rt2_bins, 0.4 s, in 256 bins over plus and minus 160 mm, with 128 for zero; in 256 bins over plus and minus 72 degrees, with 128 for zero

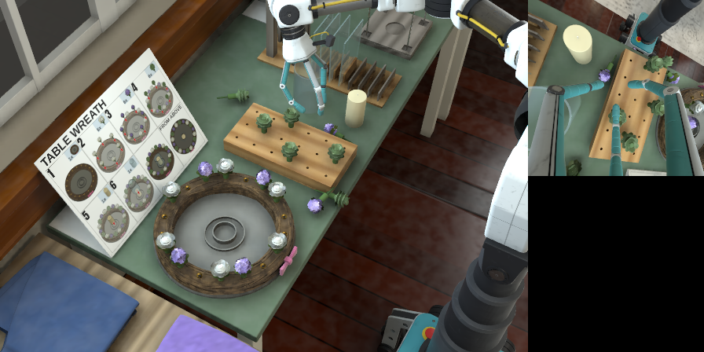R 578 -215 892, -40 12 -91, 11 99 7, 54, tips 0 -34 199, 28 17 200, -29 17 200. Base. Camera -1 936 2229, 33 -52 -78, -85 -53 -1

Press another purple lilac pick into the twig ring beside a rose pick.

0 116 116 99 125 129 127 177 128 128 128 128 128 128 128 128 128 128 128 128
